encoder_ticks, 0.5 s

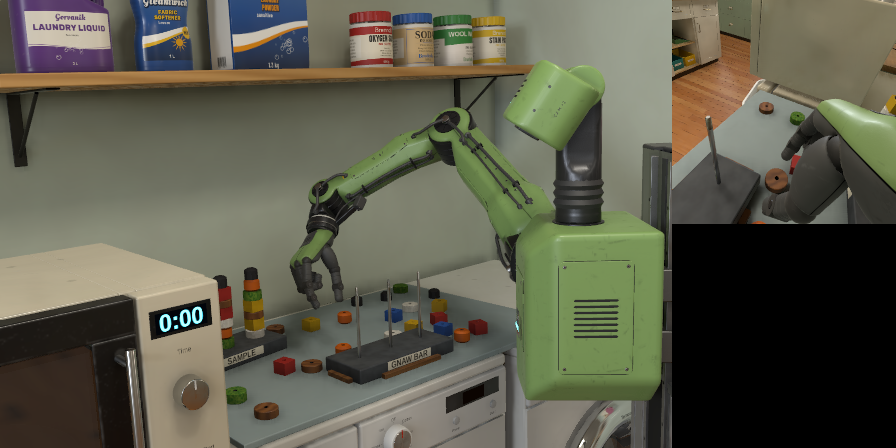R joints -28 130 91 63 111, 451 -309 135, -30 27 -92, 61 79 3, 28, tips 15 17 125, 15 77 126, 6 44 74, -10 40 66. Torso joints 553. Base. Camera 254 1042 508, 12 -98 -17, -99 -12 -5
1728,3523,3079,2761,3311,28,15,17,125,15,77,126,6,44,74,-10,40,66,553,0,0,2048

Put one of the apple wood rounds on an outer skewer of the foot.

1638,3562,3113,2667,3080,37,15,11,124,15,83,126,6,44,74,-10,40,66,553,0,0,2048
